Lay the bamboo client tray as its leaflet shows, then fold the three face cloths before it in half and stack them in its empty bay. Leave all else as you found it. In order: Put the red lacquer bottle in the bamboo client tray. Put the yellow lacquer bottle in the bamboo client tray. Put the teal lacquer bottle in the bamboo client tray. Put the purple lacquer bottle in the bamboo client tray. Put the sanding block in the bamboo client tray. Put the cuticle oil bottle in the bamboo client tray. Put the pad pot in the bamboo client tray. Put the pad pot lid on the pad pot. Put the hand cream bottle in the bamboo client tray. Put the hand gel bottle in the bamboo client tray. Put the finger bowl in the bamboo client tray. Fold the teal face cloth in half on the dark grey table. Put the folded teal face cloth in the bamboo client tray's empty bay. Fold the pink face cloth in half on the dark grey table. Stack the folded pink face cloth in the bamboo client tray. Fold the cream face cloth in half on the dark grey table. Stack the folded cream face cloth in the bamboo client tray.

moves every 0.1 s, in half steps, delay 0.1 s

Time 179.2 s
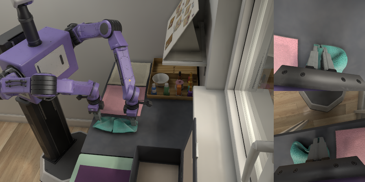C541 R430767498500600500516500599004e402658442 L480768486500600500483500401013e459655543

R498452496e481476483 L502462500500500500496
R496434494e471464477 L500444502
R496420492e465458476 L502426502500500500504
R496412494e463454480 L502416504
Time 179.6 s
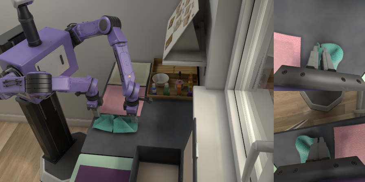C541 R430758497501600500516500599004e399653439 L481761486500600500483500401012e459652545

R498406498 L502410506500500500500
R498402502 L504406510
R500400506e460454492 L503404512
R500398508e462460494 L503402514
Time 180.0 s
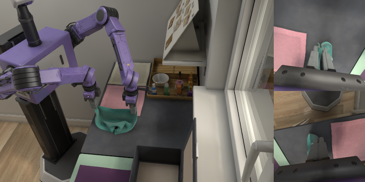C541 R430741497501600500516500599004e392644437 L481744487500600500483500401012e456642551

R500398510e464462496 L503404514
R502400510e466462500 L503406512
R502410510e470466503 L503416512
R502422508e476472505 L504428510
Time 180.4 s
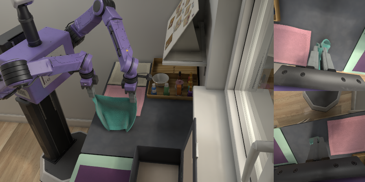C541 R430723499501600500516500599004e385637436 L482727490500600500483500401012e453634558

R502440506 L502446508
R500456504 L502460504
R500476502 L502478502
L500490500
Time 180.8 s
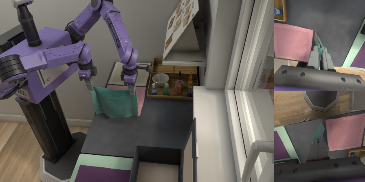C541 R430712500500600500516500599004e381632437 L482717491500600500483500401012e451630562

hold
hold
R500500500
hold
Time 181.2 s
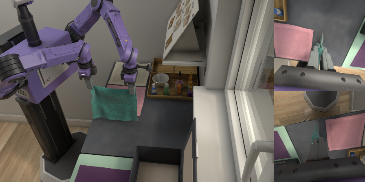C541 R430711500500600500516500599004e380632437 L482716491500600500483500401012e451630562

hold
hold
hold
hold
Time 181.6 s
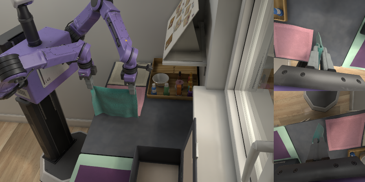C541 R430711500500600500516500599004e380632437 L482716491500600500483500401012e450630562

hold
hold
hold
hold
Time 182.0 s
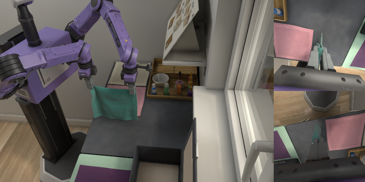C541 R430711500500600500516500599004e380632437 L482716491500600500483500401012e451630562

hold
hold
hold
hold
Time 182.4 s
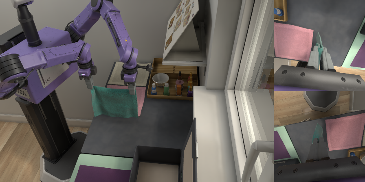C541 R430711500500600500516500599004e380632437 L482716491500600500483500401012e451630562

hold
hold
hold
hold
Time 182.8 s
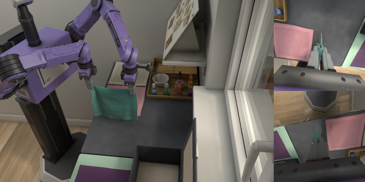C541 R430711500500600500516500599004e380632437 L482716491500600500483500401012e451630562

hold
hold
hold
hold
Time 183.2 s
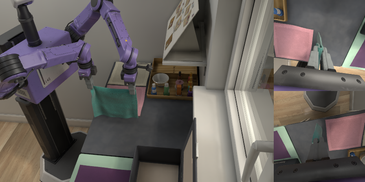C541 R430711500500600500516500599004e380632437 L482716491500600500483500401012e451630562

hold
hold
hold
hold
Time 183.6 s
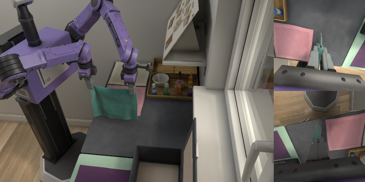C541 R430711500500600500516500599004e380632437 L482716491500600500483500401012e451630562

hold
hold
hold
hold
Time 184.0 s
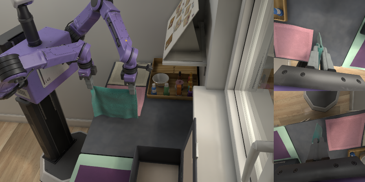C541 R430711500500600500516500599004e380632437 L482716491500600500483500401012e451630562

hold
hold
hold
hold
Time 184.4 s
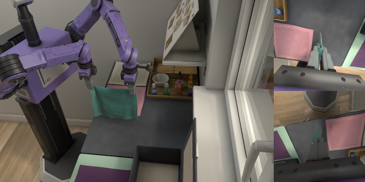C541 R430711500500600500516500599004e380632437 L482716491500600500483500401012e451630562

R497506486 L497506486
R495514470 L495514470
R492522454 L492524454
R491530443e480522457 L491530443
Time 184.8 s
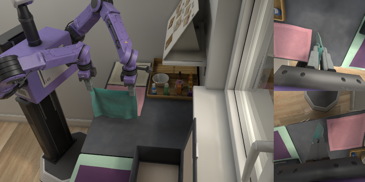C541 R429713497500600500516500599004e379632435 L482718488500600500484500401012e451631560

R489538439 L489538439
R489546437 L489544437
R489548437 L489550437
R489552437 L489552437
